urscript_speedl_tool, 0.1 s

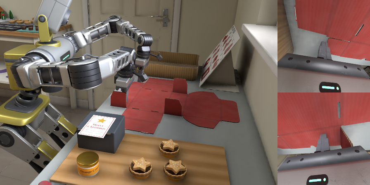R -50 465 985, -3 99 15, -26 14 -95, 0. L 17 466 1231, -10 100 -2, -26 -4 -96, 0. Base. Camera 480, 1 40 92, 100 -2 0

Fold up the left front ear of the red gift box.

speedl(in_tool([0.000, 0.000, 0.000, 0.00, 0.00, 0.00]), a=5) # right
rq_move(255) # right
speedl(in_tool([-0.005, 0.035, -0.075, -0.25, 0.00, 0.06]), a=5) # left
rq_move(255) # left
set_base([0.000, 0.000, 0.00])
